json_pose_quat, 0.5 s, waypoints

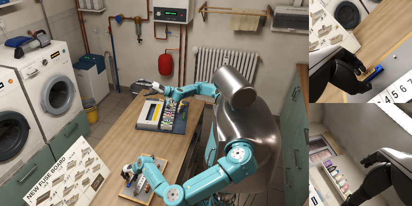R 529 -257 1294, 97 -11 -22, 25 32 91, 96, tips 15 -12 123, 21 106 124, 4 106 125. L 562 83 903, 1 -1 -100, -96 26 -1, 28, tips 15 -23 125, 22 -66 125, 4 -66 125. Base. Camera 304 875 2014, 11 -81 -58, -99 -11 -3
{"right": {"position": [0.529, -0.257, 1.294], "rotation": [0.532, 0.484, 0.614, 0.326], "gripper": 0.096, "thumb": [0.015, -0.012, 0.123], "index": [0.021, 0.106, 0.124], "middle": [0.004, 0.106, 0.125]}, "left": {"position": [0.562, 0.083, 0.903], "rotation": [0.001, -0.607, 0.795, -0.008], "gripper": 0.028, "thumb": [0.015, -0.023, 0.125], "index": [0.022, -0.066, 0.125], "middle": [0.004, -0.066, 0.125]}, "base": [0.000, 0.000, 0.000]}

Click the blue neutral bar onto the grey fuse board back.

{"left": {"position": [0.544, 0.088, 0.901], "rotation": [-0.001, -0.607, 0.795, -0.002], "gripper": 0.024, "thumb": [0.015, -0.027, 0.124], "middle": [0.004, -0.066, 0.126]}}
